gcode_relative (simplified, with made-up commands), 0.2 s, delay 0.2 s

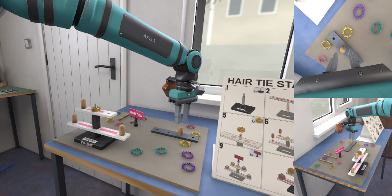R 703 -461 843, 0 0 -100, -82 57 0, 33. Camera 124 -531 1059, 91 35 -23, 36 -93 3

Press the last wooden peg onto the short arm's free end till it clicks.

G91 G1 X0.1 Y-0.3 Z-13.0
